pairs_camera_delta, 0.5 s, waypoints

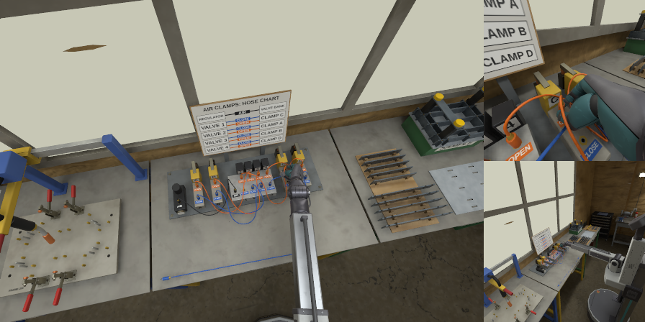R 219 44 1205, -42 -3 91, 70 -65 30, 0, tips 15 41 122, 16 63 122, 7 33 70, -8 28 64, -17 31 56. Base. Camera 1165, -2 -47 -88

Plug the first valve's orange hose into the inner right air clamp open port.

position x=-1 y=+5 z=+11 rotation rx=-0.2 ry=+0.1 rz=-0.1 thumb thumb_x=+3 thumb_y=+21 thumb_z=-10 index index_x=+3 index_y=-22 index_z=-7 middle middle_x=+0 middle_y=+0 middle_z=+0 ring ring_x=-1 ring_y=+1 ring_z=+0 little little_x=+1 little_y=+0 little_z=+2 | base forward=+0 left=+0 turn_left=+0.0
